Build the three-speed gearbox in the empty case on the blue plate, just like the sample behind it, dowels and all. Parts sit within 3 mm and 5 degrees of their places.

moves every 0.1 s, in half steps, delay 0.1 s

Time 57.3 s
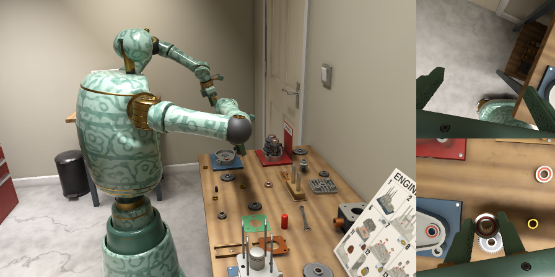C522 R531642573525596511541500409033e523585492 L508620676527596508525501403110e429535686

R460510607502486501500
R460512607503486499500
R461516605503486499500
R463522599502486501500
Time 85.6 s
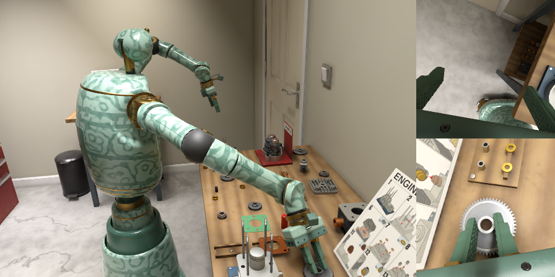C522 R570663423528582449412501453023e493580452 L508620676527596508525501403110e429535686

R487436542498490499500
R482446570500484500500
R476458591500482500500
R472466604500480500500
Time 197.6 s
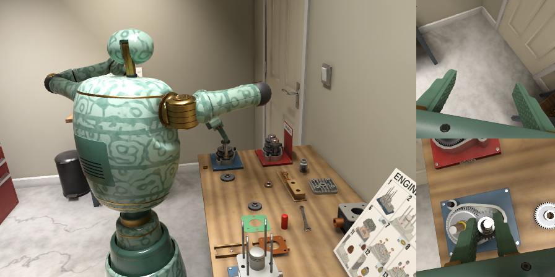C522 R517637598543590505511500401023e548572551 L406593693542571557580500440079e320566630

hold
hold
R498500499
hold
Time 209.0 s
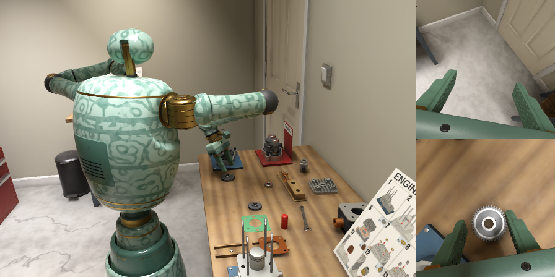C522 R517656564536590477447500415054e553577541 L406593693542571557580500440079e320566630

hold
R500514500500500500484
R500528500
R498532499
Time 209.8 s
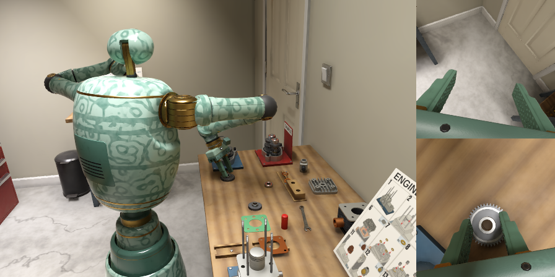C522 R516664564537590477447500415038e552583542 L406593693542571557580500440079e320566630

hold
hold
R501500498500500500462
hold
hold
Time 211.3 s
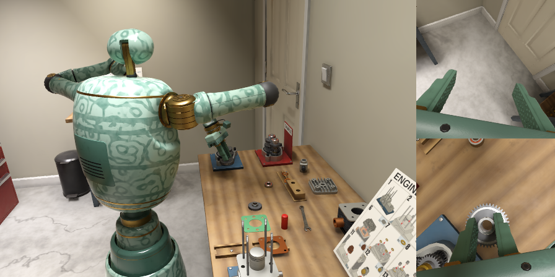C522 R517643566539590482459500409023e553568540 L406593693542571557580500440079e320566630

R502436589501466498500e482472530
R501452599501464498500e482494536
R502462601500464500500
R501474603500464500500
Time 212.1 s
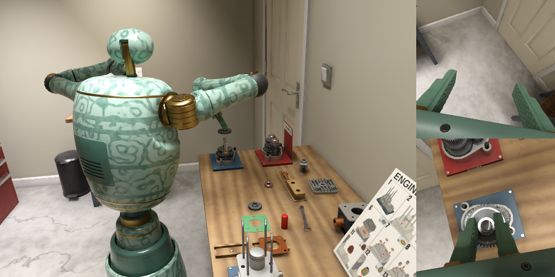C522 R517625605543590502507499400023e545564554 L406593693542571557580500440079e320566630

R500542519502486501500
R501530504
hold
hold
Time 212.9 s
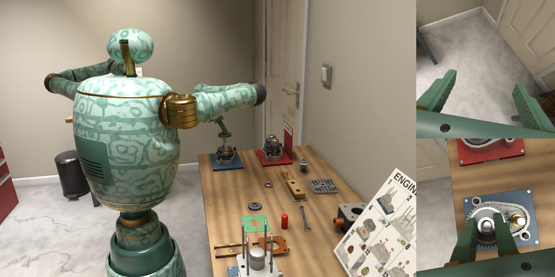C522 R517633611543590508517500401023e544573557 L406593693542571557580500440079e320566630

R497510501
R500510500
R501510498
R501512498
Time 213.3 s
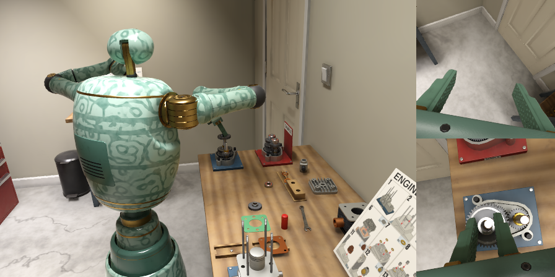C522 R516635611543590508517500401023e544576557 L406593693542571557580500440079e320566630

R499512497
hold
hold
hold
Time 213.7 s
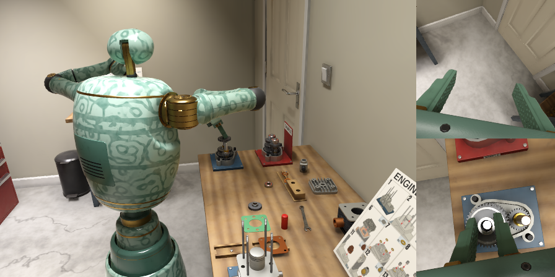C522 R516638611543590508517500401023e544578557 L406593693542571557580500440079e320566630

R500518500
R500538500
R498540499
R498526499
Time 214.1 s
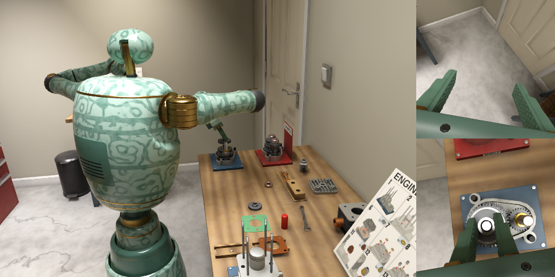C522 R516642611543590507517500401023e543581557 L406593693542571557580500440079e320566630

R499512497
hold
hold
hold
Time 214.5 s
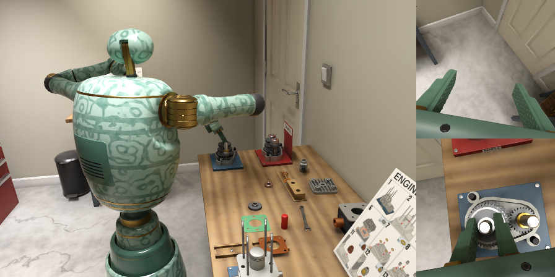C522 R516645611544590508517500401023e543583557 L406593693542571557580500440079e320566630

R501504498500500500510
R501504498500500500508
hold
hold
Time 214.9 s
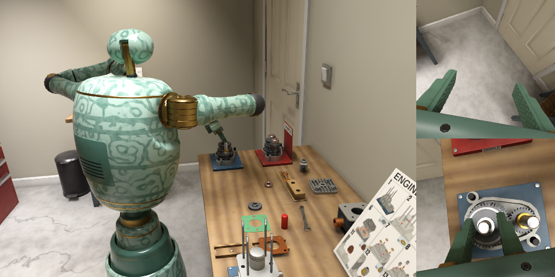C522 R516646611544590508517500401031e543584557 L406593693542571557580500440079e320566630

R498484499
R498458499
R501436498500498500527
R506428495499492502500
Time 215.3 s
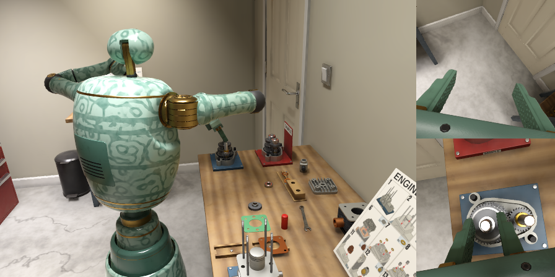C522 R516640611543590508517500402031e543581557 L406593693542571557580500440079e320566630

R519442487499486504500
R536466471497482503500
R555494457497476503500
R572516445498470506500e545550388
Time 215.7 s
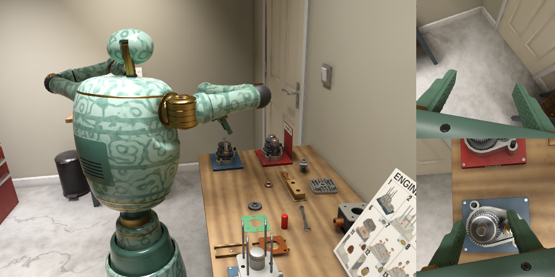C522 R522630607540591512528500404058e548574551 L406593693542571556580500440079e320566630

R580528437498466506500e537560373
R581534435496466505500
R578536438496466505500
R578538438496466505500
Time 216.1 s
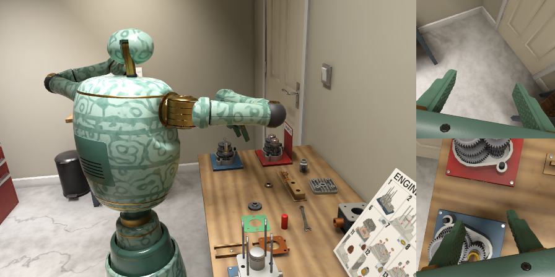C522 R538636595532593519551500414058e556584525 L406593693542571556580500440079e320566630

R577540436495466503500
R577540436495464503500
R576540438494464505500
R576540438494464505500
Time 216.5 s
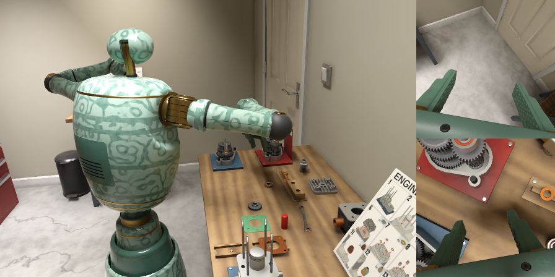C522 R555645582524594523571500429058e556587501 L406593693542571557580500440079e320566630

R577542436497466503500
R577542436495466503500
R568536442495468503500
R556528455495474503500
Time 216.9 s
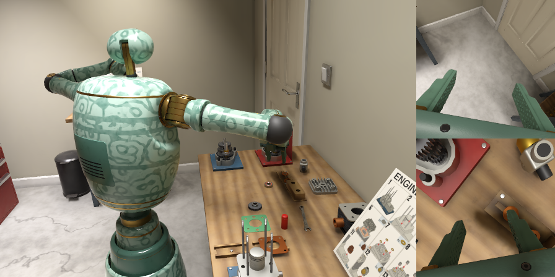C522 R571654568515596525586500449058e553584486 L406593693542571557580500440079e320566630

R534518471497484501500
R514508488500492500500
R503502497
hold
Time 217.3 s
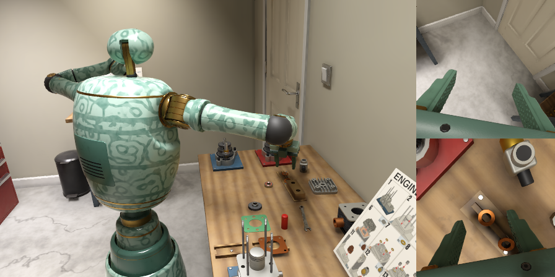C522 R577657563511596525591500458058e552583483 L406593693542571557580500440079e320566630

hold
R500518500498500499479
R499536502
R499542502
R498534499
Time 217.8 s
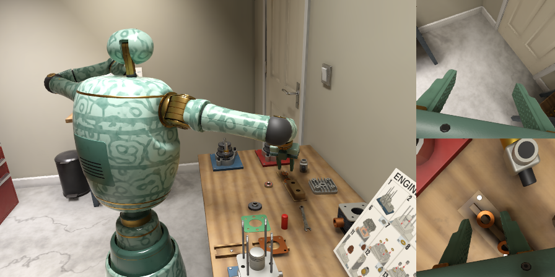C522 R578661563511596524591500458037e552585484 L406593693542571557580500440079e320566630

R498520499
hold
hold
R500498500501500498463
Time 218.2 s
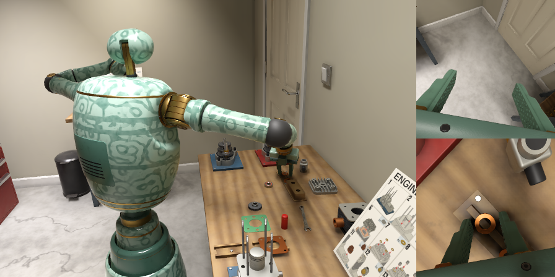C522 R577666563512596524591500458037e552587486 L406593693542571557580500440079e320566630

hold
R501498498500500500500
hold
hold
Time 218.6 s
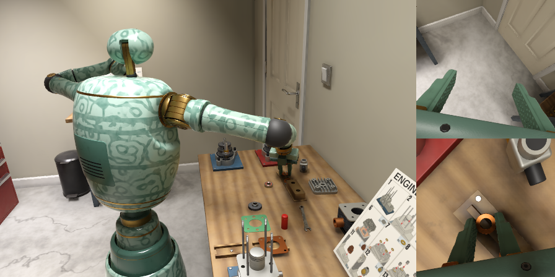C522 R577666563512596524591499458026e552587485 L406593693542571557580500440079e320566630

hold
R498478499
R495456503
R481448515500498500500
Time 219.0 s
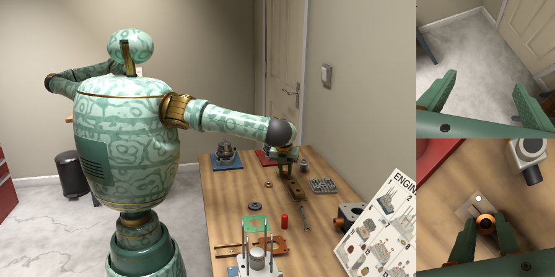C522 R577663564512596525591499458026e552586485 L406593693542571557580500440079e320566630

R464452529500494500500
R444454545500492500500
R430454558500492500500e513498533
R422456562499490502500
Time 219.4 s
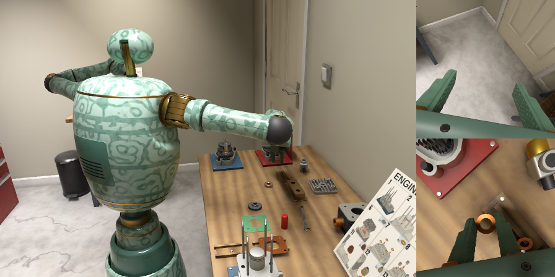C522 R568652571511596525592499462026e553585486 L406593693542571557580500440079e320566630

R422458562499490502500
R420458563500490500500
R422460562500492500500
R422460562502490501500
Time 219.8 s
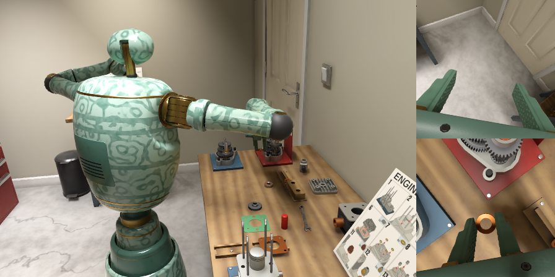C522 R551644584509596525595499468026e556585497 L406593693542571557580500440079e320566630

R421462563502490501500
R420464563500490500500
R417464564499490502500
R419466565499490502500
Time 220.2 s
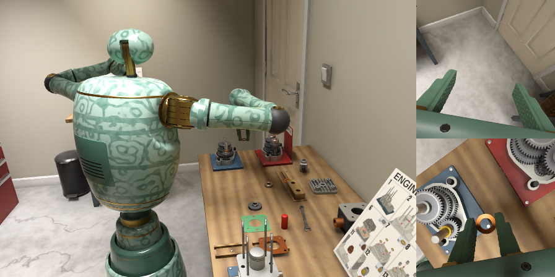C522 R535636597507596526597499475026e557586513 L406593693542571557580500440079e320566630

R421472563500492500500
R431486554502492501500
R442500545502494501500
R464520527502496501500
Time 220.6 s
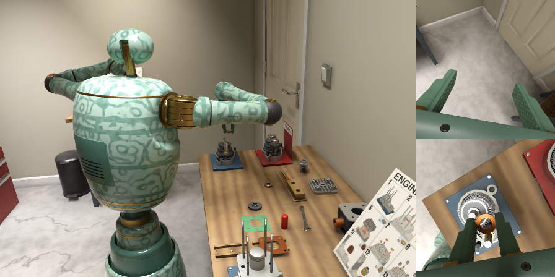C522 R519631610505596526598500481026e555585533 L406593693542571557580500440079e320566630

R484534512500496500500
R495526503
hold
hold
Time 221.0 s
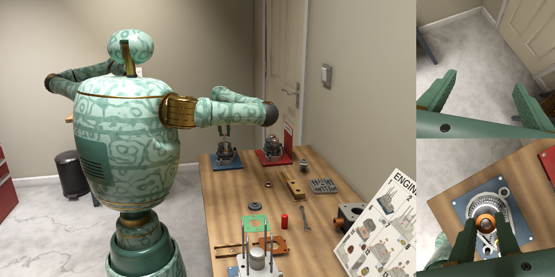C522 R515637612505596526599500483026e552588538 L406593693542571557580500440079e320566630

hold
R499502496502500501500
R497508495
R499510497
R499512497
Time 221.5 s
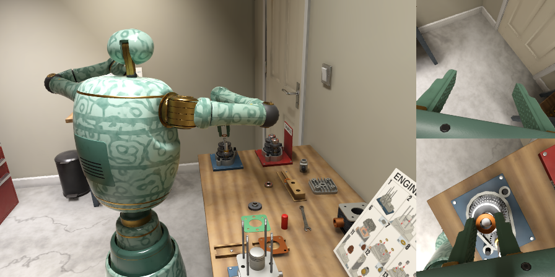C522 R515637612504596527599500483026e553589537 L406593693542571557580500440079e320566630

R501512498
R500512500
R500512500
R498512499
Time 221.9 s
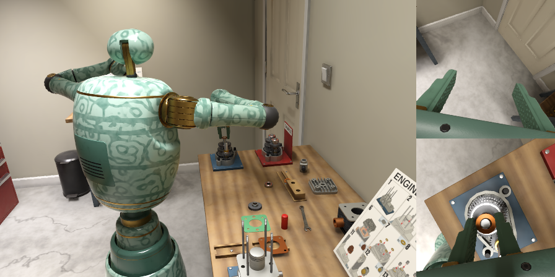C522 R515640612504596527599500483026e552590537 L406593693542571557580500440079e320566630

hold
hold
hold
R501508498
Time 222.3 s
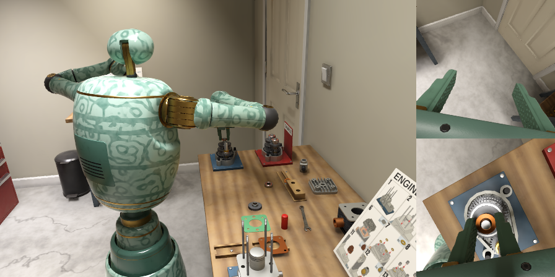C522 R515642612504596527599500483026e552591537 L406593693542571557580500440079e320566630

R501516498
R499518497
R499514497
R499508497
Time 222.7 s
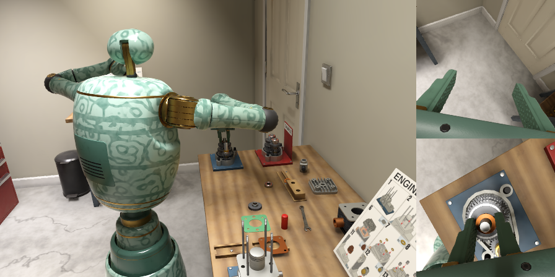C522 R515645612504596527599500483026e552593536 L406593693542571557580500440079e320566630

hold
hold
R499504497500500500510
R499504497500500500509
R500500500
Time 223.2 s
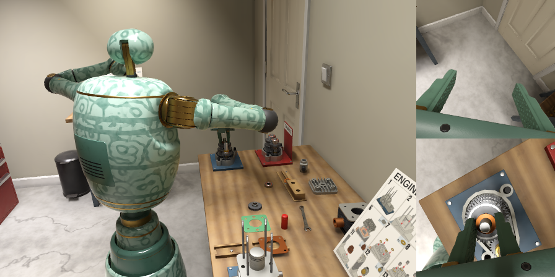C522 R515645611505596528599500483036e552593536 L406593693542571557580500440079e320566630

hold
R500494500
R500472500
R501448498
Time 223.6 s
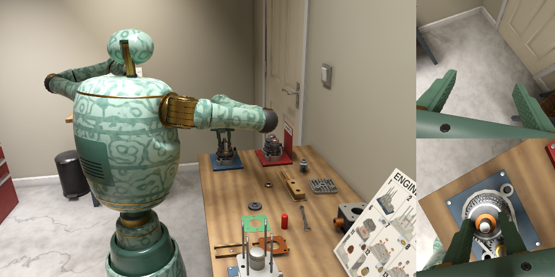C522 R515645612505596528599500483035e552593536 L406593693542571557580500440079e320566630

R508442496500506500500
R521450492500512500500
R546462487499522502500
R569468480500530500500
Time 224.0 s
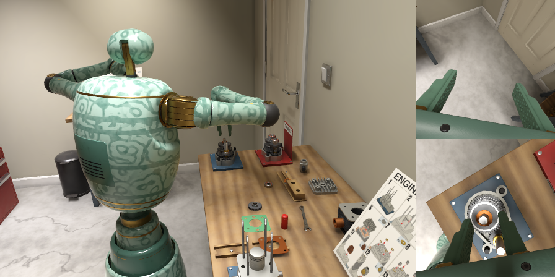C522 R517635611506596528598500479035e553587536 L406593693542571557580500440079e320566630

R583474476500534500500
R587476475500536500500
R587478475500536500500
R586478474498536499500
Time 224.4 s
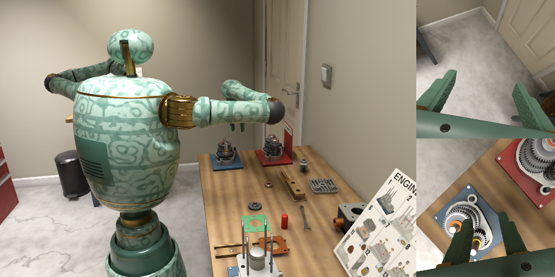C522 R533629607512596525590501456035e556582527 L406593693542571557580500440079e320566630

R586480474498538499500
R586480472500538500500
R586480472500536500500
R584482474500534500500
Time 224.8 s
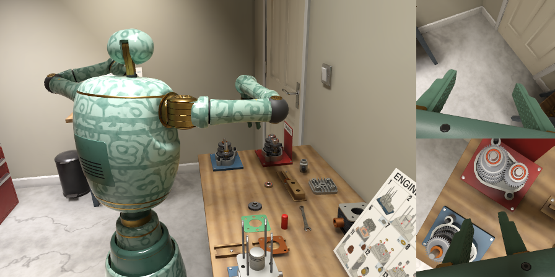C522 R552624601518596521575501434035e558579520 L406593693542571557580500440079e320566630

R572484478501530498500
R553488483501522498500
R528492490498512499500
hold
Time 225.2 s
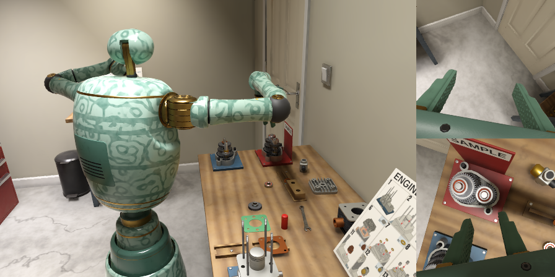C522 R567621597522596517559501419035e558577516 L406593693542571557580500440079e320566630

hold
hold
hold
B500501499
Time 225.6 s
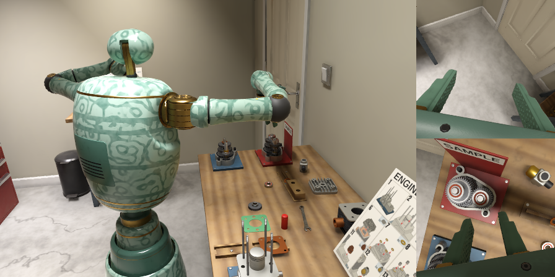C522 R568621597522596515557500418035e558576516 L406593693542571557580500440079e320566630

B496504489
B489511472
B483519455
B479524445
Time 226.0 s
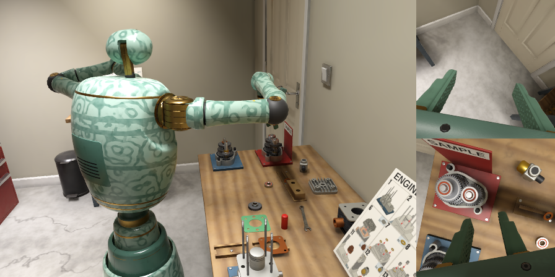C522 R568621588523596514553500415035e554576511 L411593693545571554577500436079e321566633

B477525440
B480522446
B485517459
B492509477
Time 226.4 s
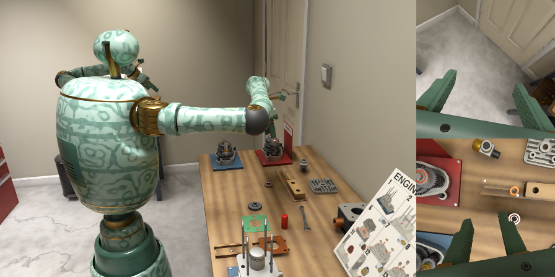C522 R561621562525596510538500408035e536576488 L424593691553571546566500424079e325566647

hold
hold
hold
hold
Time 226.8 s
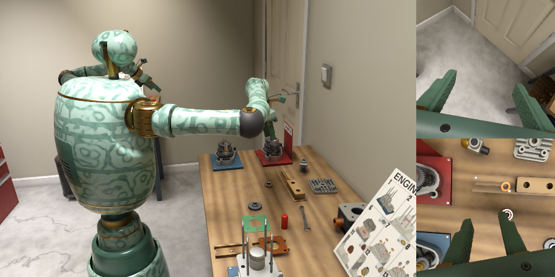C522 R560621558525596510536500407035e531576483 L426593691554571545564500423079e327566651

R497500497500498500519
R491512481500492500500
R483528459500486500500
R474542442500480500500
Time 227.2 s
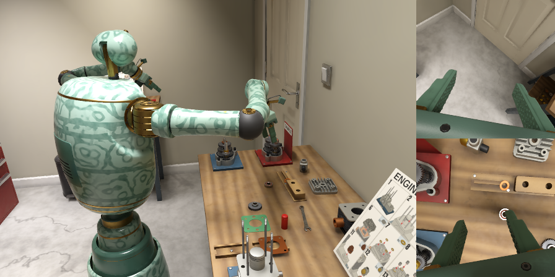C522 R559623556525596510540500408054e531577481 L426593691554571545564500423079e327566650

R470548430500474500500
R467552425500472500500
R466554422500472500500
R466554422500472500500
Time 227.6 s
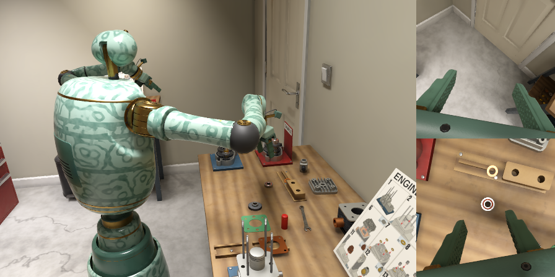C522 R553633541523596515556500417054e525580465 L426593691554571545564500423079e327566650

R467554425500472500500
R467554425500472500500
R465554424500472500500
R465554424499472502500
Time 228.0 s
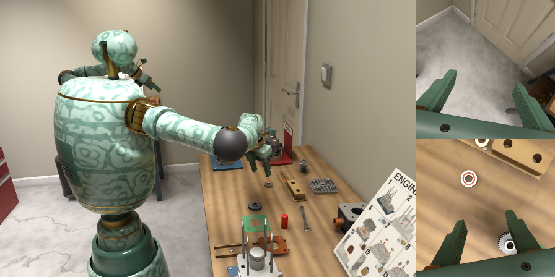C522 R546645525520596520572500431054e515579448 L426593691554571545564500423079e327566650

R469550425499472502500
R473542439500476500500
R480530456500484500500
R489516476500492500500
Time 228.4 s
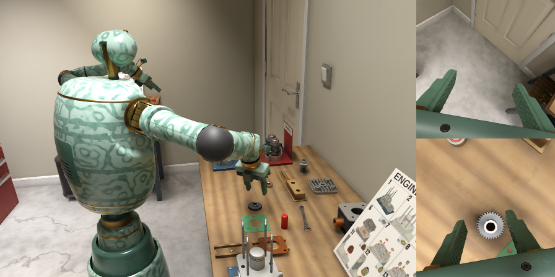C522 R539655511516596523583500445054e505573438 L426593691554571545564500423079e327566650

hold
hold
hold
hold
R500516500500500500484
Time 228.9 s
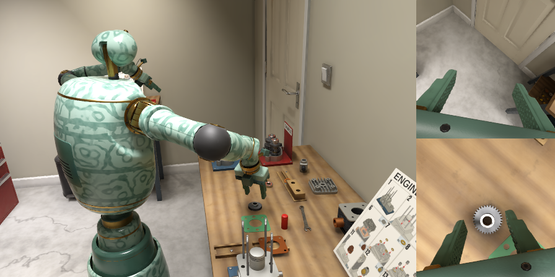C522 R538656509515596523585500447054e503572437 L426593691554571545564500423079e327566650

R500530500
R500532500
R500526500
R500522500
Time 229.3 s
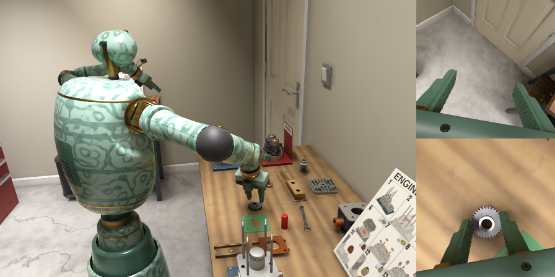C522 R539662509515596523585500447038e505573438 L426593691554571545564500423079e327566650

R498518499
R498510499
hold
hold
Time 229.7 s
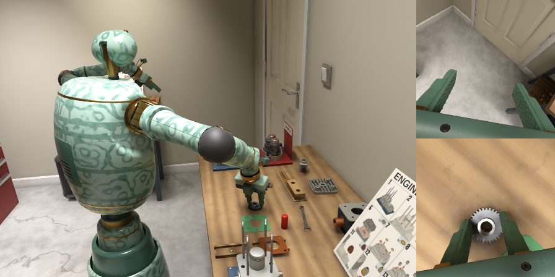C522 R538665509515596523585500447038e506575439 L426593691554571545564500423079e327566650

R500500500500500500462
hold
hold
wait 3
R500476500
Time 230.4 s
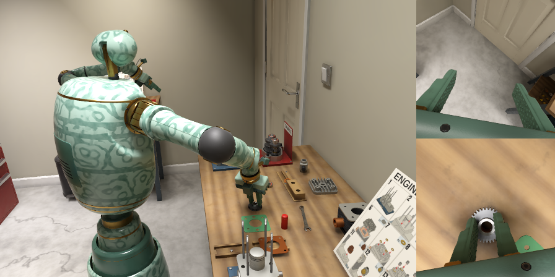C522 R538665509515596523585500447023e506575439 L426593691554571545564500423079e327566650

R499454504500504500500
R497450518500514500500
R493458536500524500500
R490464551500532500500
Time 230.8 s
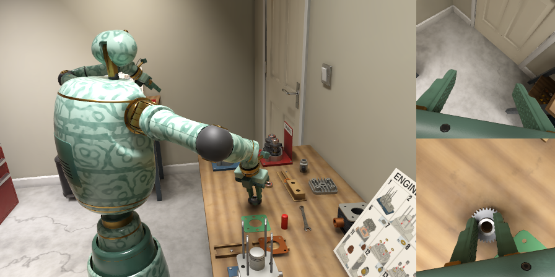C522 R538658510516596523582500443023e505573438 L426593691554571545564500423079e327566650

R487468561500536500500
R486470565500538500500
R486470565502538501500
R485472562502538501500e545524558
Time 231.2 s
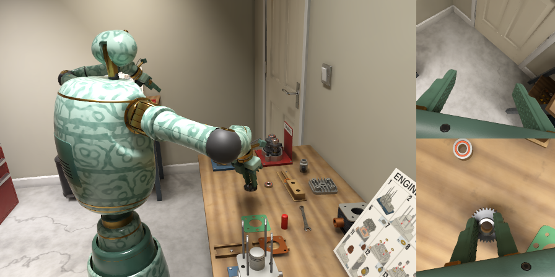C522 R536651522521596518565500424023e512578445 L426593691554571545564500423079e327566650

R485472562500538500500
R484472564500536500500
R484472564500538500500
R485472562501538498500
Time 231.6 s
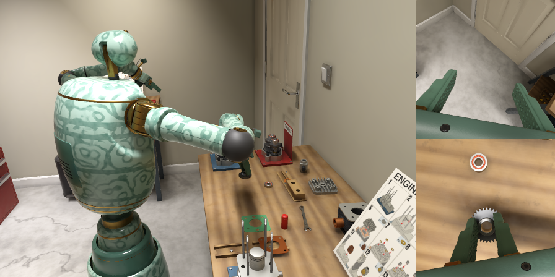C522 R532645536525596511542500409023e521583458 L426593691554571545564500423079e327566650

R485474562503538499500
R485474562502538501500
R485474562500538500500
R484474564500538500500
